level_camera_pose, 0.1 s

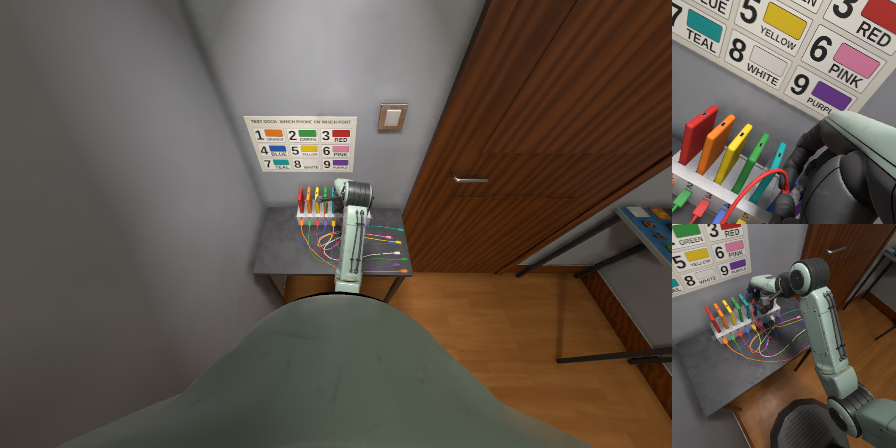R 3 664 560, -17 98 9, 3 -9 100, 0, tips 23 44 128, 26 69 130, 8 54 76, -13 52 67. Base. Camera 1644, 0 82 58, 100 0 0
R501666390483598509503491600000t500500500i500500500m500500500r500500500 B500500500

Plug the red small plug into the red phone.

R488663393473596508506494600000t503516492i501483489
